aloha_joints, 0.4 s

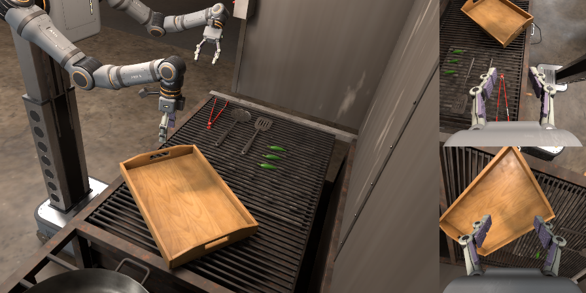R joints 46 -7 66 -7 -115 -12, 608 -168 214, -4 -3 -100, -25 97 -2, 85. L joints 27 42 87 89 -102 112, 527 283 299, 10 -72 -68, -99 -14 0, 66. Torso joints 876. Camera 1083 -987 869, -26 76 -59, 91 40 11
[0.472, 0.727, 1.514, 1.549, -1.789, 1.953, 0.62, 0.808, -0.120, 1.160, -0.120, -2.004, -0.217, 0.80, 0.876]

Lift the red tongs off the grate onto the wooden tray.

[0.470, 0.729, 1.516, 1.550, -1.788, 1.952, 0.62, 0.943, -0.068, 0.958, -0.134, -1.953, -0.591, 0.66, 0.876]
